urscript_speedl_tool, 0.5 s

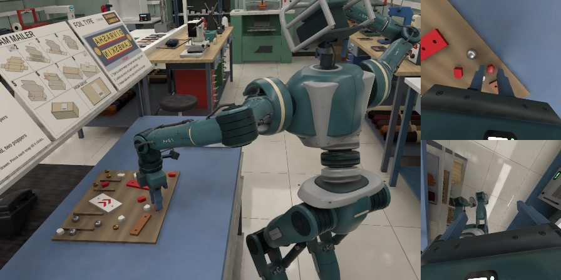R 509 324 1477, 0 100 0, 90 0 44, 110. L -194 612 864, 1 100 -1, 49 -1 -87, 28. Base. Camera 646, -2 43 90, 100 5 0

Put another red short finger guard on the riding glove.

speedl(in_tool([0.000, 0.000, 0.000, 0.00, 0.00, 0.00]), a=5) # right
rq_move(0) # right
speedl(in_tool([-0.001, 0.000, 0.024, 0.00, 0.00, 0.00]), a=5) # left
rq_move(190) # left
set_base([0.000, 0.000, 0.000])
